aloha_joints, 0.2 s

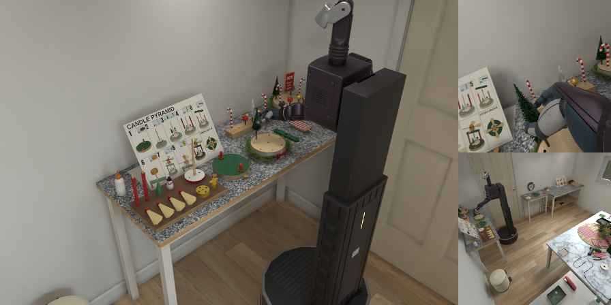R joints 3 32 -39 114 -13 -37 118, 464 -42 948, 43 78 -47, 87 -49 -2, 14, tips 13 21 104, 13 56 105, 5 38 53, -9 36 47, -18 35 43. Torso joints 786. Base. Camera -744 1185 1949, 62 -54 -57, -66 -75 -1
[0.057, 0.562, -0.684, 1.996, -0.236, -0.639, 2.055, 0.17, 0.013, 0.021, 0.104, 0.013, 0.056, 0.105, 0.005, 0.038, 0.053, -0.009, 0.036, 0.047, -0.018, 0.035, 0.043, 0.786, 0.000, 0.000, 0.000]

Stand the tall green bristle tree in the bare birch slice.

[0.057, 0.562, -0.684, 1.996, -0.236, -0.639, 2.055, 0.00, 0.013, 0.031, 0.102, 0.014, 0.047, 0.103, 0.005, 0.038, 0.053, -0.009, 0.036, 0.047, -0.018, 0.035, 0.042, 0.786, 0.000, 0.000, 0.000]
